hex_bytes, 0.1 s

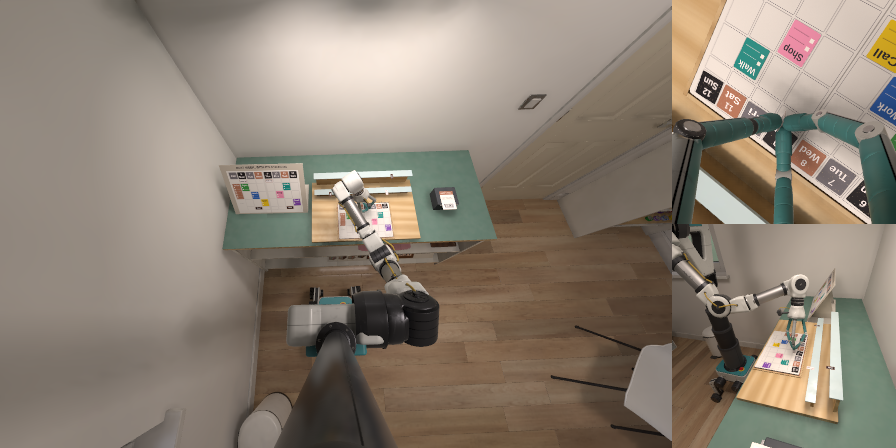R 173 1128 554, 34 94 1, -94 34 -4, 1, tips 0 -9 200, 5 3 198, -5 3 199. Base. Camera 1194, 0 93 38, 100 0 0

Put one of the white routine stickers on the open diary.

800802806800800800FFF800800800800800800800800800800800800
